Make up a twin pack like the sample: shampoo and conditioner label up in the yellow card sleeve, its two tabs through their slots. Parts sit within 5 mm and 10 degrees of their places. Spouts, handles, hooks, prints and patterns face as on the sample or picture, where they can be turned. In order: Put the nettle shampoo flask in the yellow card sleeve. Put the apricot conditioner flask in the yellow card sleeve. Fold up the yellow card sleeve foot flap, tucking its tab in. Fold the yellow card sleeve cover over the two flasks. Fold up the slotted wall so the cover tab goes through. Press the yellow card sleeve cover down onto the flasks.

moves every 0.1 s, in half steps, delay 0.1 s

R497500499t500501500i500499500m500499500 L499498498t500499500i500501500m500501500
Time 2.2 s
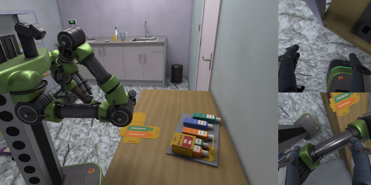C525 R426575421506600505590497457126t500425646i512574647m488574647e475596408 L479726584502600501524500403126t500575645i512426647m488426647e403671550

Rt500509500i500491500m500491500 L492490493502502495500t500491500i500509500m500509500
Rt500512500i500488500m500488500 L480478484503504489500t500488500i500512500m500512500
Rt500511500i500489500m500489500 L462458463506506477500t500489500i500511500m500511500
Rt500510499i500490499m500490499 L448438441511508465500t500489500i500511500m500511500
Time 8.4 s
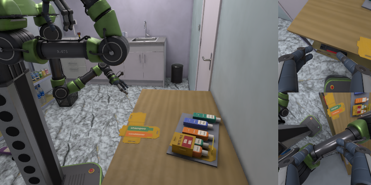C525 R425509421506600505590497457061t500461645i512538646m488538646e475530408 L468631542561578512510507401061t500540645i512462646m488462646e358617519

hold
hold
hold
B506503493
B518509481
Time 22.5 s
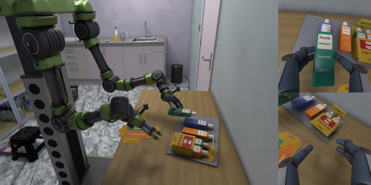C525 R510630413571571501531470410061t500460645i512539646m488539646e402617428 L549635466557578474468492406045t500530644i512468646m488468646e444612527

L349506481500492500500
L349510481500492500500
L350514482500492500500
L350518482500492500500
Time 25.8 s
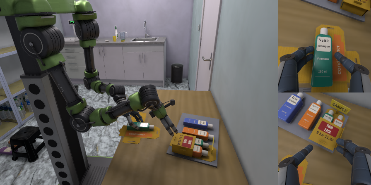C525 R534630421547588491509485402061t500460645i512539646m488539646e431612423 L492649457559579483481494402057t500537645i512463647m488462646e406615550

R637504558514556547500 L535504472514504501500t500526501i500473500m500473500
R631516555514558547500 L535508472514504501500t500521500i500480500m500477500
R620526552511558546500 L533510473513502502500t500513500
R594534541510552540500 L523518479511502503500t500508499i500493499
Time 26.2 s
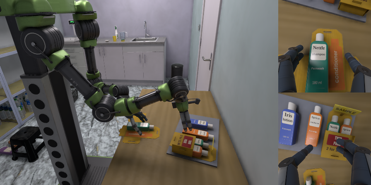C525 R553631429524596488487491401061t500460645i512539646m488539646e458598425 L496650454558580487479499402111t500564646i512436647m488436647e412616542

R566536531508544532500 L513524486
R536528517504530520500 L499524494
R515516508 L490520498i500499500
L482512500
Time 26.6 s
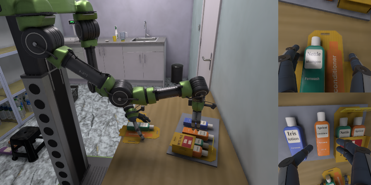C525 R567637435498599490462490408061t500460645i512539646m488539646e475582427 L500653451557582491478505403126t500575645i512426646m488426647e416617538

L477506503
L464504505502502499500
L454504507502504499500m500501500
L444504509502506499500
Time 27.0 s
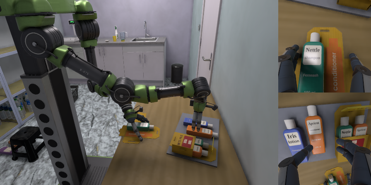C525 R568638435496599490459489409061t500460645i512539646m488539646e477580427 L497654451557582491478505403126t500575645i512426646m488425646e414616540

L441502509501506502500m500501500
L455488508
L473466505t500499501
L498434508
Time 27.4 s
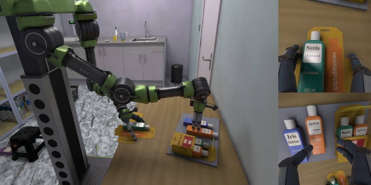C525 R568638435496599490459489409061t500460645i512539646m488539646e477580427 L490654452557582490475505403126t500576645i512426646m488426646e411616544

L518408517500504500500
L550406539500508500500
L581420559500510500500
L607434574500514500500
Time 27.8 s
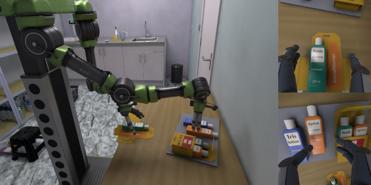C525 R568638435496599490459489409061t500460645i512539646m488539646e477580427 L491643454556582489474505404126t500575646i512426646m488426646e412616543

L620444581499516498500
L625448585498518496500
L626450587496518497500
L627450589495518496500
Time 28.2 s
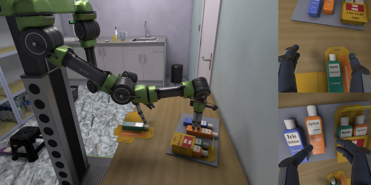C525 R568638435496599490459489409061t500460645i512539646m488539646e477580427 L506635464555582485467504406126t500575646i512426646m488426646e416617538

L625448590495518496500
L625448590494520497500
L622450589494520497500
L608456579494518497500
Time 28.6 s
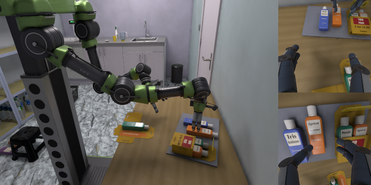C525 R568638435496599490459489409061t500460645i512539646m488539646e477580427 L525628476554581477458502409126t500575646i512426646m488426646e429616533

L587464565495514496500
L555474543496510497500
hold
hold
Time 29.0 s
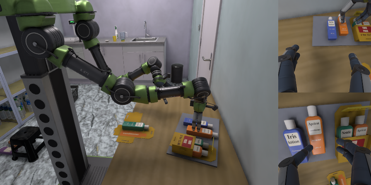C525 R568638435496599490459489409061t500460645i512539646m488539646e477580427 L542621489553579469449500414126t500575646i512426646m488426646e443612533

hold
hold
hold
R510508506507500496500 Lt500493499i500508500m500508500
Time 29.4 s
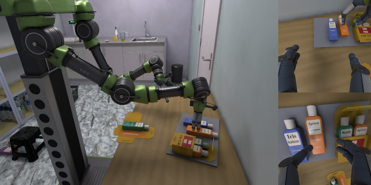C525 R568638435496599490459489409061t500460645i512539646m488539646e476580427 L544620490553579468448500415126t500575646i512426646m488426646e445612534

R522522511514500492500 Lt500488499i500512500m500513500
R527540513519498492500 Li500512500m500512500
R527554513516498492500 Lt500489500i500511500m500511500
R518558508511500494500 Lt500488500i500512500m500511500
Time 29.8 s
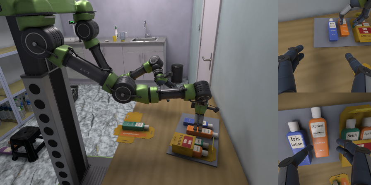C525 R571642437498600497460496409061t500460645i512539646m488539646e478578426 L544620490553579468448500414108t500563645i512438647m488439647e445612534

R507556505 Lt500487500i500512500m500512500
R499540503 Lt500489500i500511500m500511500
L498498501t500496500i500503500m500504500
Lt500497500i500502500m500502500
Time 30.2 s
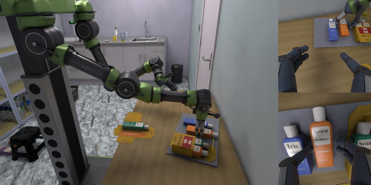C525 R574650438500600500459500409060t500462645i512539646m488539646e482572425 L544620490553579468448500414081t500550645i512451647m488451647e445612534

Rt500498501 Lt500495500i500503500m500503500
Rt500497501 Lt500488500i500509500m500508500
Lt500497500i500502500m500502500
Rt500503500i500496500m500496500 Lt500503500m500499500
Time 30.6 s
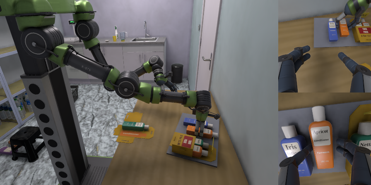C525 R574650438501600500459500409059t500462645i512539646m488539646e482572425 L544620490553579468448500414073t500545646i512454647m488454647e445612534

Rt500511500i500488500m500488500 Lt500506500
hold
Rt500503500i500499500m500499500
Rt500506498i500498499m500498499
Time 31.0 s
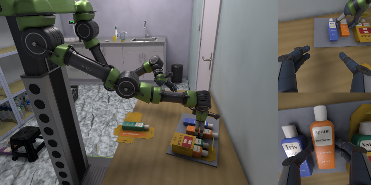C525 R574651438501600500459500409047t500468646i512531647m488531647e482572425 L544620490553579468448500414076t500547646i512454647m488454647e445612534

Rt500513496i500493498m500492498
R496494500t500514496i500490498m500490498
R497474499t500517495i500485497m500485497
R493452499502498499500t500516496
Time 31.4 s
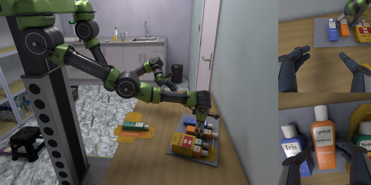C525 R573651438500600500459500409045t500470645i512532646m488532646e482572425 L544620490553579468448500414076t500547646i512454647m488454647e445612534

R472434499502496499500m500484497
R445424500503494501500m500485497
R411430500501492502500
R382442499502490504500
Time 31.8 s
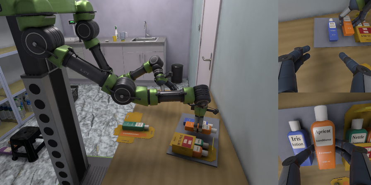C525 R570642438501600501461501408044t500470645i512531646m488531646e477579425 L544620490553579468448500415076t500547646i512454647m488454647e445612534

R359460498502490504500
R347474498501490502500
R341486499501490502500
R339492500501490502500
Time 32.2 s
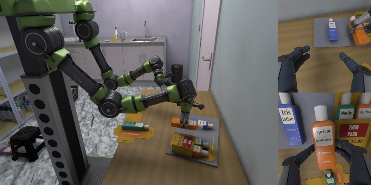C525 R553636438500600502465502406044t500470645i512531646m488531646e461595425 L544620490553579468448500415076t500547646i512454647m488454647e445612534

R339498500501490502500
R339502500498490501500
R342508500498490501500
R342512500498490501500
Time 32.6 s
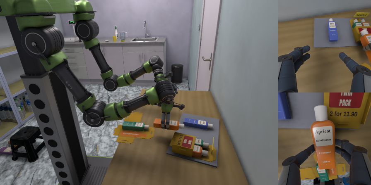C525 R526635438500600502471502404044t500470645i512531646m488531646e442608426 L544620490553579468448500415076t500547646i512454647m488454647e445612534

R342518500500492500500
R343524499500492500500
R346530500500492500500
R349538501498492501500
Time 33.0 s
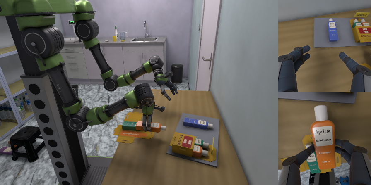C525 R506638438501600501475501403044t500470645i512531646m488531646e421615427 L544620490553579468448500415076t500547646i512454647m488454647e445612534

R365542502499492503500
R390540502499494503500
R424530502
hold
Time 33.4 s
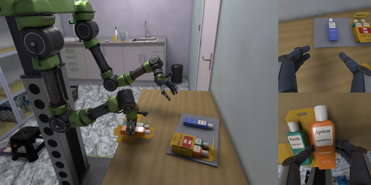C525 R483645438500600501479501402044t500470645i512531646m488531646e399617428 L544620490553579468448500414076t500547646i512454647m488454647e445612534

R480508501500498500500
hold
hold
hold
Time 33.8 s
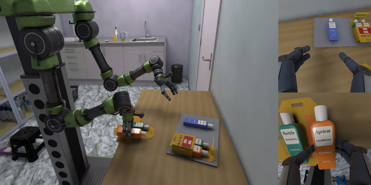C525 R480646438500600501480501402044t500470645i512531646m488531646e394616429 L544620490553579468448500414076t500547646i512454647m488454647e445612534

R497500499
R496514500499500503500
R496528500500500504500
R496538500
R496536500
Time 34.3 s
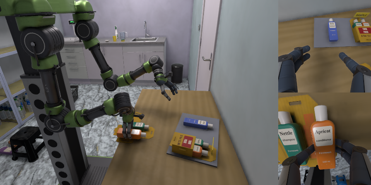C525 R479649438499600501480500402044t500470645i512531646m488531646e394616429 L544620490553579468448500414076t500547646i512454647m488454647e445612534

R496524500
hold
hold
hold
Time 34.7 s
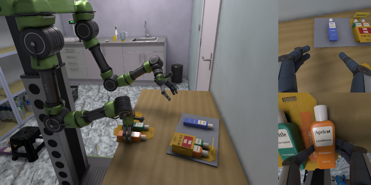C525 R479652438498600501480500402044t500470645i512531646m488531646e393616429 L544620490553579468448500414076t500547646i512454647m488454647e445612534

Rt500512498i500489498m500489498
Rt500504499i500496499m500496499
R498500501t500499500i500501500m500501500
R498498501503500501500t500498500i500502500m500502500
R497496499511500499500t500497500i500503500m500503500
R498492496520500496500t500496500i500504500m500504500
R497488495535500493500t500493500i500506500m500506500
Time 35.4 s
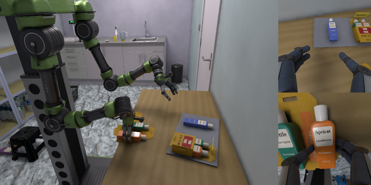C525 R479652438498600503480503402050t500467645i512534646m488534646e393616429 L544620490553579468448500414076t500547646i512454647m488454647e445612534

R499484494547502491500i500504500m500504500
R499482494553502490500
R500482496553502490500
R499486503541502492500
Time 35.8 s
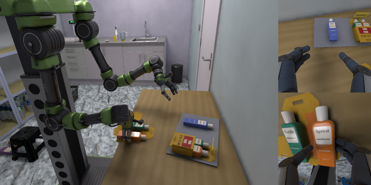C525 R479650438503597526480526406060t500461645i512538646m488538646e392616431 L544620490553579468448500414076t500547646i512454647m488454647e445612534

R502490512526500493500
R501496520513500495500
R502498524
R502500524
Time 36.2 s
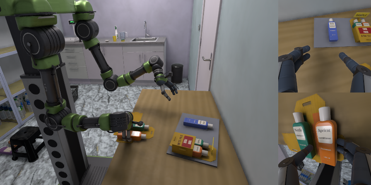C525 R479649440506592540481540410061t500460645i512539646m488539646e392616432 L544620490553579468448500414076t500547646i512454647m488454647e445612534

R503500523t500500501i500500501
R502502521
R503502519
R501502520i500499500
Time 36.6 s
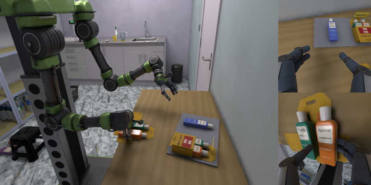C525 R480649443506591540481541411062t500460646i512540647m488539646e392616432 L544620490553579468448500414076t500547646i512454647m488454647e445612534

R500502518
R500502518i500498500m500499501
R502500517
hold
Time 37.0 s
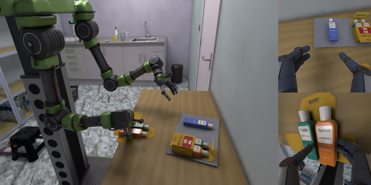C525 R481649446506591540481541411061t500460646i512539647m488539647e391616431 L544620490553579468448500414076t500547646i512454647m488454647e445612534

R499494507m500499500
R496484493499500498500
R493468479498500492500
R488446465497500481500
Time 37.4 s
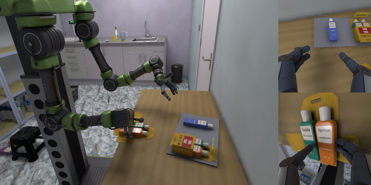C525 R481648447507591540481541411061t500460646i512538647m488538647e391616431 L544620490553579468448500414076t500547646i512454647m488454647e445612534

R487428459494500472500
R487426462494500467500i500501500
R490434469494500472500
R491456480497500481500
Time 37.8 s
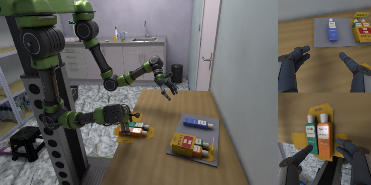C525 R480640441517591538486540410061t500460646i512538647m488538647e388615433 L544620490553579468448500414076t500547646i512454647m488454647e445612534

R496476488497500490500
hold
hold
hold
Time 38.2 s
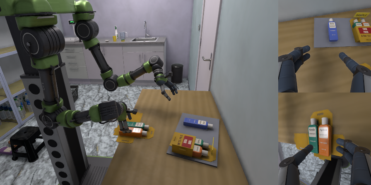C525 R479634439524590536489540409061t500460646i512539647m488538647e387615435 L544620490553579468448500414076t500547646i512454647m488454647e445612534

hold
B497501500
B489504500
B477509500
B465513500
